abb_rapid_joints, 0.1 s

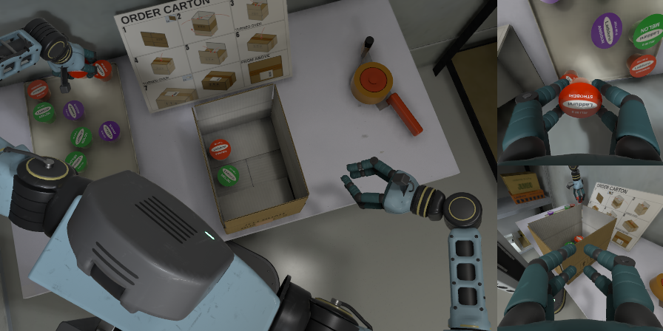R joints -1 69 -13 108 132 -69 3, 387 -203 291, 0 91 -41, 100 0 0, 10, tips 19 -13 132, 19 13 131, -19 13 131, -19 -13 131. L joints 41 91 -74 98 77 -50 -45, 384 525 139, 16 10 -98, -52 86 1, 30, tips 18 24 131, 19 -23 131, -19 -23 131, -19 24 131. Torso joints 793. Base. Camera 85 -115 1250, 23 12 -97, 45 -89 0
T_ROB_R: MoveAbsJ [-1.1,68.6,-12.7,107.6,131.5,-68.6,3.1], vmax, fine, tool0;
T_ROB_R: g_MoveTo 9.5;
T_ROB_R: Set_thumb [19.0,-12.9,131.5];
T_ROB_R: Set_index [18.6,12.8,131.0];
T_ROB_R: Set_middle [-18.6,12.6,131.3];
T_ROB_R: Set_ring [-18.6,-13.4,131.3];
T_ROB_L: MoveAbsJ [41.0,91.3,-73.5,98.1,76.6,-49.7,-45.1], vmax, fine, tool0;
T_ROB_L: g_MoveTo 30.3;
T_ROB_L: Set_thumb [18.4,23.8,130.8];
T_ROB_L: Set_index [18.6,-22.8,130.7];
T_ROB_L: Set_middle [-18.6,-23.3,130.9];
T_ROB_L: Set_ring [-18.6,23.7,130.9];
Set_torso [792.8];
Set_base [0.0,0.0,0.0];

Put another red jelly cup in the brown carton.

T_ROB_R: MoveAbsJ [-1.2,68.7,-12.6,107.6,131.6,-68.5,3.1], vmax, fine, tool0;
T_ROB_R: g_MoveTo 9.9;
T_ROB_R: Set_thumb [19.0,-13.1,131.6];
T_ROB_R: Set_index [18.6,13.0,131.4];
T_ROB_R: Set_middle [-18.6,13.0,131.4];
T_ROB_R: Set_ring [-18.6,-13.5,131.2];
T_ROB_L: MoveAbsJ [43.3,91.3,-69.9,110.2,73.7,-57.4,-45.6], vmax, fine, tool0;
T_ROB_L: g_MoveTo 14.7;
T_ROB_L: Set_thumb [18.4,20.3,129.3];
T_ROB_L: Set_index [18.6,-15.4,128.2];
T_ROB_L: Set_middle [-18.6,-15.4,128.4];
T_ROB_L: Set_ring [-18.6,15.2,128.4];
Set_base [0.1,0.2,0.0];
